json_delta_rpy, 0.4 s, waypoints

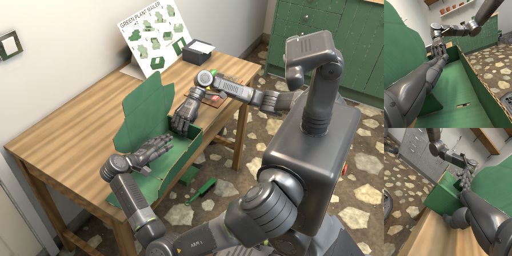R 472 -117 860, 1 29 -96, -5 96 29, 8, tips 16 40 123, 21 63 124, 4 64 124, -12 62 121, -28 74 109. L 459 65 860, -25 -41 -87, -18 91 -38, 30, tips 56 -104 74, 27 -144 97, 4 -154 102, -17 -145 97, -40 -123 85. Base. Camera -45 657 1767, 39 -61 -69, -85 -53 0

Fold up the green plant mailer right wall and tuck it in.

{"right": {"position": {"x": -1.1, "y": 1.7, "z": -10.0}, "rotation": {"roll": 0.8, "pitch": 1.5, "yaw": -0.2}, "grip": 0.14, "thumb": {"thumb_x": -0.4, "thumb_y": -2.9, "thumb_z": 0.3}, "index": {"index_x": 0.0, "index_y": 2.0, "index_z": 0.0}, "middle": {"middle_x": 0.0, "middle_y": 3.0, "middle_z": 0.0}, "ring": {"ring_x": 0.0, "ring_y": 3.2, "ring_z": 0.0}, "little": {"little_x": -0.3, "little_y": 2.7, "little_z": -0.1}}, "left": {"position": {"x": -0.4, "y": -1.2, "z": -7.2}, "rotation": {"roll": -0.9, "pitch": 2.1, "yaw": 0.1}, "thumb": {"thumb_x": 1.1, "thumb_y": 1.1, "thumb_z": 0.2}, "index": {"index_x": -0.2, "index_y": 0.4, "index_z": -0.1}, "middle": {"middle_x": 0.0, "middle_y": -0.2, "middle_z": -0.3}, "ring": {"ring_x": 0.1, "ring_y": 0.0, "ring_z": -0.1}, "little": {"little_x": -0.1, "little_y": 0.0, "little_z": 0.0}}, "base": {"forward": 0.0, "left": 0.2, "turn_left": 0.1}}
